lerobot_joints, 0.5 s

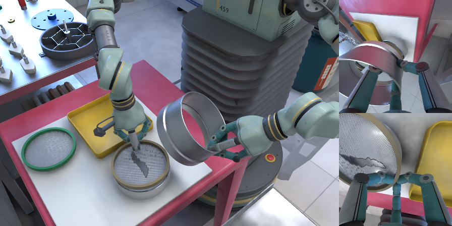R joints 92 7 -108 72 -98 79 -19, 545 29 759, -5 15 -99, -53 -84 -10, 4, tips 0 -12 131, 8 5 132, -5 6 130. L joints 32 68 -31 123 -110 65 135, 463 234 852, 41 -63 -66, -19 65 -74, 0, tips 0 10 144, 5 -2 145, -4 -1 145. Torso joints 246. Base. Camera 861 498 1457, -48 -50 -72, -72 69 0
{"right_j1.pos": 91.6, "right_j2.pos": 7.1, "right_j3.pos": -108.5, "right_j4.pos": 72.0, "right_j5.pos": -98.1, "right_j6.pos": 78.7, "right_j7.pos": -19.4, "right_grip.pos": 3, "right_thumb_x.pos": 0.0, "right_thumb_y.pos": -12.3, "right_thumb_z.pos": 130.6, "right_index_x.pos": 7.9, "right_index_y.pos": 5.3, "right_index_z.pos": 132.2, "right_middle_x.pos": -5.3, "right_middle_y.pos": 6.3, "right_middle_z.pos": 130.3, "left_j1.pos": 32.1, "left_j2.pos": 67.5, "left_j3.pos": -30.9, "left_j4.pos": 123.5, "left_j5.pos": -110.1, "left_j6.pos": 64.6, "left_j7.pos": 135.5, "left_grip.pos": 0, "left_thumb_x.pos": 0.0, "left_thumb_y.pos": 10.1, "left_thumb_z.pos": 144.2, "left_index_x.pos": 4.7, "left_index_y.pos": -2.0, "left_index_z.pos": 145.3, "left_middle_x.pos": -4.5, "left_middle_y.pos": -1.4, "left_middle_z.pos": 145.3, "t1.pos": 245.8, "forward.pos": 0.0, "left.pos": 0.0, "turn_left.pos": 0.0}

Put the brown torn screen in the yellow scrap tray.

{"right_j1.pos": 97.0, "right_j2.pos": 18.1, "right_j3.pos": -111.2, "right_j4.pos": 80.4, "right_j5.pos": -96.3, "right_j6.pos": 83.1, "right_j7.pos": -39.4, "right_grip.pos": 0, "right_thumb_x.pos": 0.0, "right_thumb_y.pos": -4.4, "right_thumb_z.pos": 125.7, "right_index_x.pos": -3.1, "right_index_y.pos": -2.7, "right_index_z.pos": 121.2, "right_middle_x.pos": -1.8, "right_middle_y.pos": -3.2, "right_middle_z.pos": 125.4, "left_j1.pos": 31.9, "left_j2.pos": 67.6, "left_j3.pos": -30.7, "left_j4.pos": 123.5, "left_j5.pos": -109.9, "left_j6.pos": 64.4, "left_j7.pos": 135.5, "left_grip.pos": 33, "left_thumb_x.pos": 0.0, "left_thumb_y.pos": -18.9, "left_thumb_z.pos": 123.2, "left_index_x.pos": -31.5, "left_index_y.pos": 18.9, "left_index_z.pos": 104.3, "left_middle_x.pos": 32.6, "left_middle_y.pos": 18.9, "left_middle_z.pos": 104.0, "t1.pos": 245.9, "forward.pos": -0.1, "left.pos": 0.0, "turn_left.pos": 0.0}
